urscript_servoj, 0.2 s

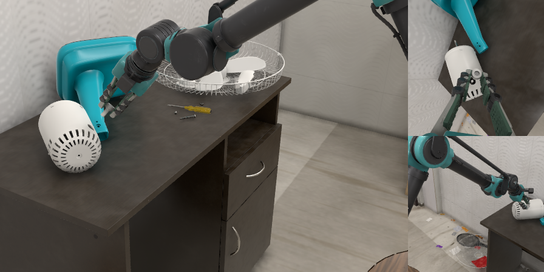R joints 4 35 127 -6 50 80, 1043 -123 158, 63 -13 -76, -77 -19 -61, 22. Camera 266 836 712, 43 -78 -46, -87 -49 3
servoj([0.0735, 0.6095, 2.2087, -0.1124, 0.8731, 1.3928])
rq_move(207)

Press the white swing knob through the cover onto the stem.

servoj([0.0680, 0.6164, 2.2122, -0.1244, 0.8677, 1.3989])
rq_move(252)
